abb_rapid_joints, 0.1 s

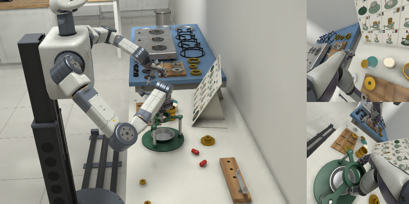R joints 40 25 -54 104 64 -73 -26, 454 4 146, -1 0 -100, 11 99 0, 77, tips 15 2 124, 24 94 126, 6 94 125, -10 43 56, -22 42 51. L joints 44 71 -66 128 31 -91 103, 442 355 171, 0 0 -100, -70 -71 0, 96, tips 15 28 114, 21 -122 114, 4 -123 115, -12 -122 112, -29 -119 91. Torso joints 739. Base. Camera 390 -1559 1047, 1 89 -47, 100 -4 -4
T_ROB_R: MoveAbsJ [39.7,25.4,-53.8,104.3,64.0,-72.9,-26.1], vmax, fine, tool0;
T_ROB_R: g_MoveTo 76.7;
T_ROB_R: Set_thumb [15.2,2.0,124.4];
T_ROB_R: Set_index [24.0,93.8,125.9];
T_ROB_R: Set_middle [6.0,93.6,125.2];
T_ROB_R: Set_ring [-9.8,42.9,56.1];
T_ROB_R: Set_little [-21.7,41.6,50.9];
T_ROB_L: MoveAbsJ [43.7,71.2,-65.7,128.2,30.5,-90.9,102.8], vmax, fine, tool0;
T_ROB_L: g_MoveTo 96.0;
T_ROB_L: Set_thumb [15.3,28.4,113.6];
T_ROB_L: Set_index [20.8,-121.7,113.9];
T_ROB_L: Set_middle [3.5,-122.9,114.7];
T_ROB_L: Set_ring [-12.3,-122.4,111.5];
T_ROB_L: Set_little [-28.6,-118.6,90.8];
Set_torso [739.2];
Set_base [0.0,0.0,0.0];

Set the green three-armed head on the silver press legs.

T_ROB_R: MoveAbsJ [39.3,25.4,-53.9,104.0,63.7,-72.4,-26.5], vmax, fine, tool0;
T_ROB_R: g_MoveTo 62.0;
T_ROB_R: Set_thumb [16.3,30.0,122.4];
T_ROB_R: Set_index [23.0,79.7,126.6];
T_ROB_R: Set_middle [6.3,79.9,124.2];
T_ROB_R: Set_ring [-9.9,43.2,56.0];
T_ROB_R: Set_little [-21.2,41.2,51.7];
T_ROB_L: MoveAbsJ [43.7,71.3,-65.7,128.3,30.5,-90.9,102.9], vmax, fine, tool0;
T_ROB_L: Set_thumb [15.4,28.5,113.5];
T_ROB_L: Set_index [20.9,-121.3,113.9];
T_ROB_L: Set_middle [3.6,-122.9,113.8];
T_ROB_L: Set_ring [-12.3,-122.6,111.5];
T_ROB_L: Set_little [-28.3,-119.4,89.9];
Set_base [0.0,0.1,0.0];
